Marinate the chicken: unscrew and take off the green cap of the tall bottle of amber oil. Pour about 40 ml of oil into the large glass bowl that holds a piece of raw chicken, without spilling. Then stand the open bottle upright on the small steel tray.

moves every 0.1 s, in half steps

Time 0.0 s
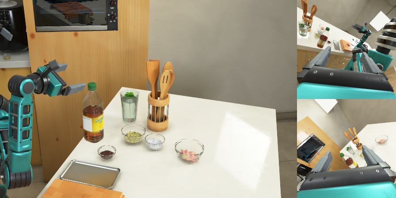C527 R438637556558519579568542440094e398698497 L342635653572522434446458427094e279692700

R500500500500500500468
R500500500500502502500 L507504498
R502500499500502506500 L514510495502498499500
R505502497501504513500 L532522489503496497500
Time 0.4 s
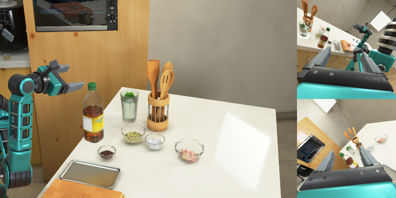C527 R438637555558521578565545439072e398697496 L344636652573522435446459426094e280693700

R507502496499508520500 L550536482505494495500
R510500494497512526500 L566548478508492494500
R510500494498514531500 L579554475508490492500
R509500496500516533500 L584558472509488490500
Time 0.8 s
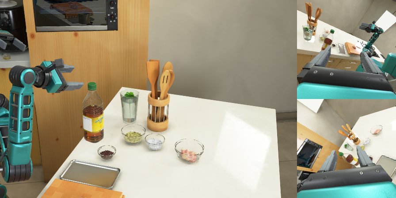C527 R440637554560533573551555434062e399690495 L357646647577522440449465422094e284698698

R510496501498518532500 L584560472511488490500
R509494504498520532500 L584560472510488492500e536534478
R508494508498520531500e510444501 L584560472510488492500
R507492512496520530500e490436491 L584560472510488492500e522522487
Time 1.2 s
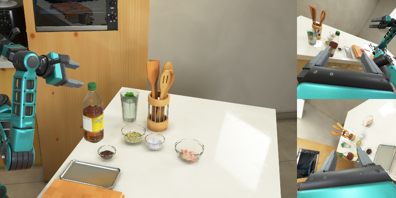C527 R442636555559550563523564427062e402678495 L378661640584521449454476414094e292706693

R508490518496520530500e482428491 L583560474510488492500e538530473
R506490524497520528500e479424495 L583558474510488492500
R509492529497520528500e477418500 L586560472510488494500
R509494537497522528500e485416511 L584560472510488494500
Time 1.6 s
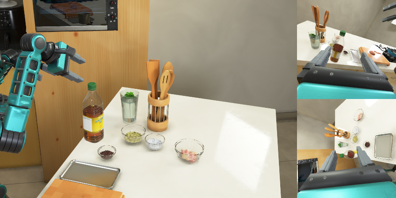C527 R444633561555565552496564423062e398661494 L397674633589520458461485409094e301712686

R507494545495522528500 L585558474510486494500
R508498550495522528500 L589552475512486495500
R508504556495522528500 L591546474512488495500
R509508562493522527500 L588538477510488494500
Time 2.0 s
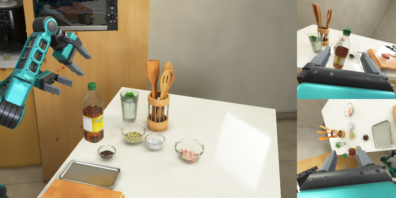C527 R445633573548579539469557424062e397642500 L416685627593518468469494405094e312717676

R509514568493522527500 L581526482510490494500
R506522574491524527500e517432562 L563516487507492496500
R503528575491524527500 L541510492504494499500
R503534577491522527500 L523506498502496500500
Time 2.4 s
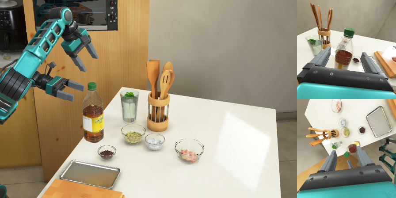C527 R447639589536590525444542428062e400626514 L428688624595517474473500404094e320717668

R501540577491522527500e528458575
R499550576491522527500e540474576 L502500500
R498556574489522526500e546488578
R492560570489522526500e544494577
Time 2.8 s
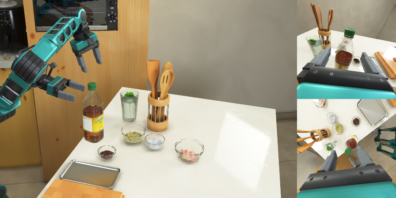C527 R446650606520597512426523437062e408618532 L429688624595518474474500403094e321717667

R489564567489522526500e545502575
R489562559490520524500e540508570
R489560551491518520500e532510562
R491546537492514515500e525512546
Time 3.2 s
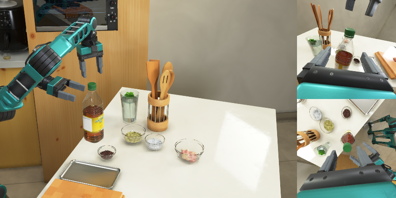C527 R444662617505600503415506447062e416619547 L429688624595518474474500403094e321717667

R492528523496510509500e519512530
R498514510499504506500e511508513
R500506502e505504505
R500500500500500500500
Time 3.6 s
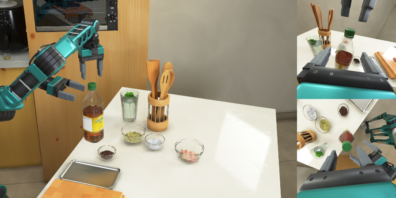C527 R443666620500600500413500451062e419621552 L429688624595518474474500403094e321717667

hold
hold
hold
R500502500500504500500 L507502498
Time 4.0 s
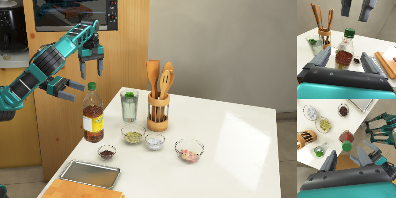C527 R443666620500600500413500451062e419621552 L429688624595517474474500403094e321717667

R500506500500508500500 L517506496
R500510500500516500500 L533512492
R500514502500524500500 L544516489
R498520501500528500500 L553518487
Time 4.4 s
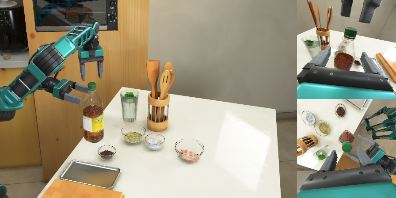C527 R443669621500600500407500464062e418621552 L437690622595518474474500403094e325716664

R498524500500530500500 L555518487
R500524500500528500500 L547516487
R500526500500526500500 L534512490
R500524500500522500500 L520508495
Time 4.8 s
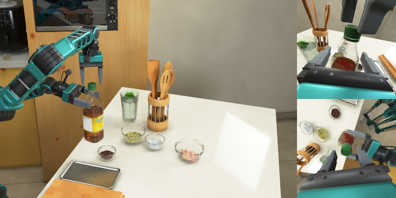C527 R443674621500600500401500485062e418620551 L446694620595518474474500403094e331713659

R500520500500518500500 L511504497
R500516500500512500500 L506502500
R500510500500506500500
R500504500500504500500
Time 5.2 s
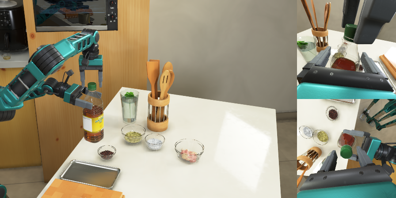C527 R443677621500600500400500493062e418620551 L448694619595517474474500403094e331712658

hold
hold
R500500500500498500460 L500500500500500500460
R500500500500498500460 L500500500500500500460
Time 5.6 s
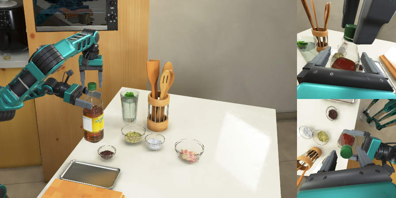C527 R443677621500600500400500493062e418620551 L448694619595517474474500403094e331712658

R500500500500500500460e507506498 L500500500500500500460
L500500500500500500460
R500500500500500500460 L500502502500500500490
R500500500500500500460 L501506504502500500490
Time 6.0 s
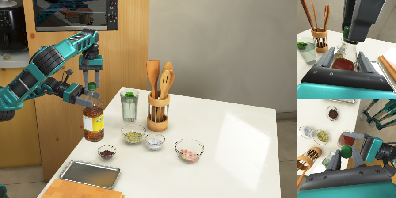C527 R443677621501600500400501493036e418621551 L447693619595516474474500404074e331712658

R498500500500500502464 L503508505501500502490
L503510503501500502490
L503510503501500502490
L503510503501498502490
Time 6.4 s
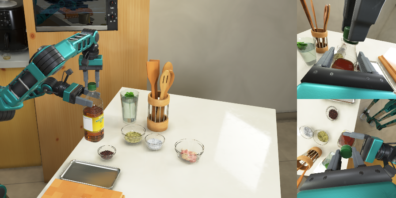C527 R443677621501600500400501493035e418621551 L447693619595516474473500404074e331712658

L503512503501498502490
L503512503501500502490
hold
R500502500
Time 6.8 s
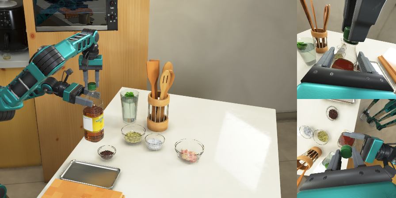C527 R443677621501600500400501493035e418621551 L447692619595516473473499404073e331712658

hold
hold
hold
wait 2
R500502500500476502500
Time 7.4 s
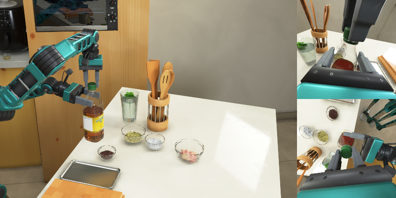C527 R443677621501600500400501493035e419621551 L447692619595516473473499404073e331712658

R500502500500448502500
R498502500500420500500 L506516501503500503490
R500502502500400500500 L508518502505502503490
R500502502500394500500 L508518502505502503490
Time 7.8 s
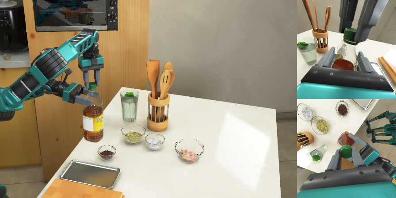C527 R443677621500600500417500444035e421624550 L447692619596515475475498403070e331713657

R500502500500394500500e522528493 L508518502505502503490
R500502500500396500500
R500502500500398502500
R500502500500398502500
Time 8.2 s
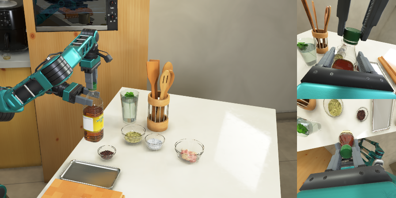C527 R443677621500600500481500402035e425629549 L447692619595515474474499403069e331713658

R502502500500398500500e516522500 L506518500
R501504502498398500500
R501504502498398500500
R501504502498398500500
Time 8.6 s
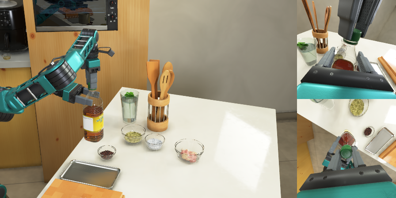C527 R443677620500600501554500416035e428633549 L447692620595514474474498403069e331713658

R501504502498400501500e512518503
R501504502498398500500
R501504502498398500500
R501504502498398500500
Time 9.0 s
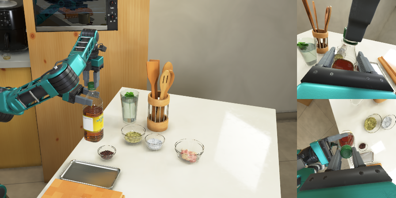C527 R443677620500600501597500477035e430636549 L446692620596514474474498403069e331713658

R501504504498398500500e509514506
R501504504498398500500
R499504504498398500500
R499506504499398498500
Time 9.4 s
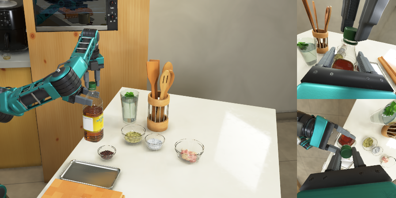C527 R443677620500600500586500551035e432639550 L446692620596515474474498403069e331713658

R499506504500398498500e507514504
R500506502500398500500
R500506502500398500500
R497506503500398498500
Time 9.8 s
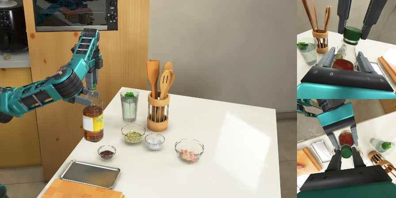C527 R443676620499600500527500596035e433641550 L446692619595515474474499403069e331713658

R497506503500396498500
R498506501500396500500
R500508502500402500500
R498508501500416500500
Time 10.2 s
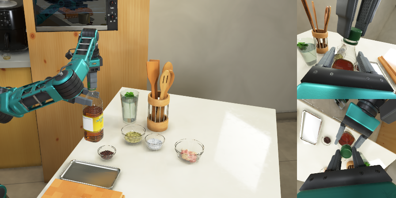C527 R443676621501600500453500588035e433642550 L446692619595515474474499403069e331713658

R498506501500434502500
R498500500498462501500
R500494500500486502500
R498490501
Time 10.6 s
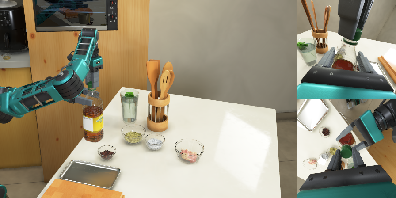C527 R443676620501600500428501570035e433642551 L446692619595515474474499404069e331713658

R498488501
hold
hold
hold
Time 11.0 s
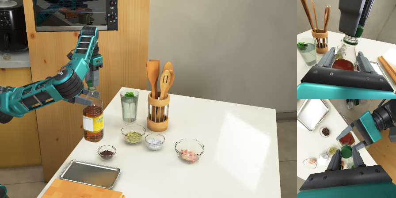C527 R443674620500600500428500570035e433642551 L446692619595515474474499404069e331713658

R498492501
R500484500e493484502
R508478494500504500500e490480498
R519476484500510500500e492486492 L508518502503500505525
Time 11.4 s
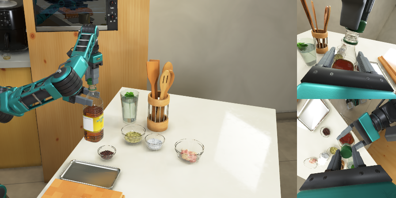C527 R443671620500600500429500571035e432639551 L447692619595515474474499404069e331712658

R537486468500518502500e491490479
R553498454500526500500e489492468
R561506446500532500500e492500465
R562514442500534500500
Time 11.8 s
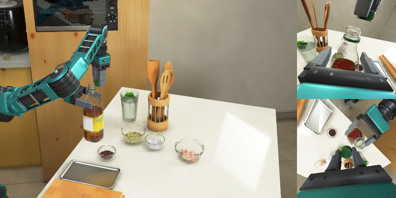C527 R454670611499600500443500582035e430638545 L448694619595517474474499404094e331712658

R560530443500534498500
R557544448499534498500 L500500500
R548560457498536500500 L493500502
R541574461500536500500 L482498506
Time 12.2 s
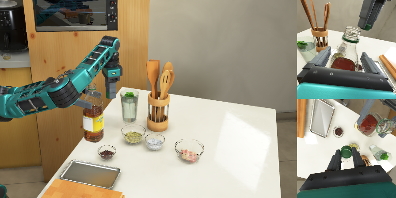C527 R466679599500600500468500595035e431645537 L447694619595517474473500404094e331712658

R538584464500534500500 L469496509
R538586466500534500500 L454492511
R536586466500536500500 L442490516e465518532
R536586466500536498500 L438488517
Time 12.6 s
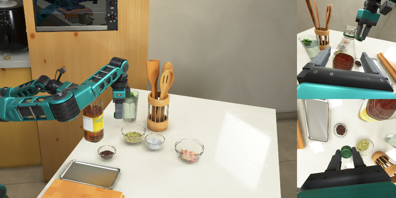C527 R473696592499600500491500600035e433655531 L439693622595517474474500404094e325716663

R538584466500534498500 L440490516
R538584466500534500500 L449492514
R533586469500534500500 L465494510500500500500
R527586474500532500500 L480496505
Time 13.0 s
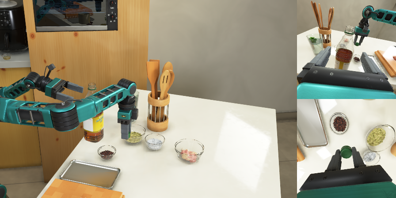C527 R482718584500600500521500598035e433662529 L426690625595517474474500404094e318719668

R519582482500526500500 L491498502
R511576490500522498500e505518503
R505568497500516498500e505514505
R502558499500512500500e504510507
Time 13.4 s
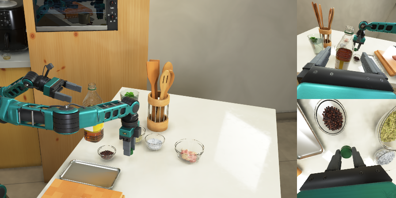C527 R485733581500600500537500593035e434666530 L425690626595517474474500403094e317720669

R500540500e502502507
R500526502500502500500
R500516502
R500510500
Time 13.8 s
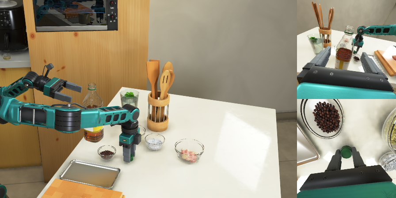C527 R485742581500600500541500591035e435666531 L425690625595517474474500404094e317720669

R500504500
hold
hold
R500504500500500498521
hold
